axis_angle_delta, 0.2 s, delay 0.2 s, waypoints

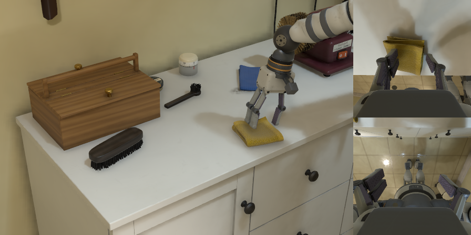R 280 26 271, 0 0 -100, 0 -100 0, 120. L 505 301 41, 4 20 -98, -19 -96 -21, 68. Camera -424 1227 814, 71 -49 -51, -57 -82 -1

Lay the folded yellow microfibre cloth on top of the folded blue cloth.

right position: 0.0 0.0 0.0
left position: 0.0 0.4 -1.1; rotation: -0.20 0.29 0.93 1.4
